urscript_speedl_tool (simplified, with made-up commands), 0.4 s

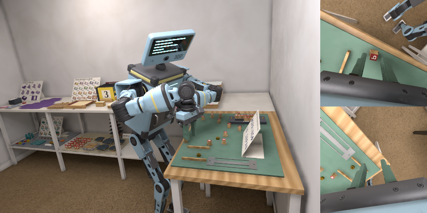R 87 419 900, 0 100 0, -74 1 -67, 36. L 87 571 1245, 0 100 0, 10 0 100, 36. Base. Camera 633, -3 29 96, 99 11 0

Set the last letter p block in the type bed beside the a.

right: speedl(in_tool([0.000, 0.000, 0.000, 0.00, 0.00, 0.00]), a=5)
right: rq_move(172)
left: speedl(in_tool([0.001, 0.001, 0.056, 0.00, 0.00, 0.00]), a=5)
left: rq_move(172)
set_base([0.000, 0.000, 0.000])
